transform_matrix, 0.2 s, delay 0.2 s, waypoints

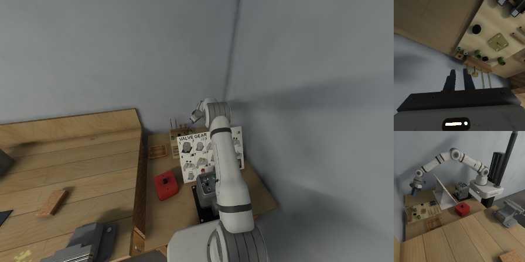R 859 -31 160, 49 17 -85, -55 83 -15, 18. Base. Camera 7 132 785, 75 -16 -64, -21 -98 0
matrix: -0.680 -0.545 0.491 0.859 -0.537 0.826 0.173 -0.031 -0.500 -0.146 -0.854 0.160; gripper: 0.018
base: 0.000 0.000 0.000

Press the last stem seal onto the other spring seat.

matrix: -0.779 -0.330 0.534 0.902 -0.277 0.944 0.179 -0.029 -0.563 -0.008 -0.826 0.087
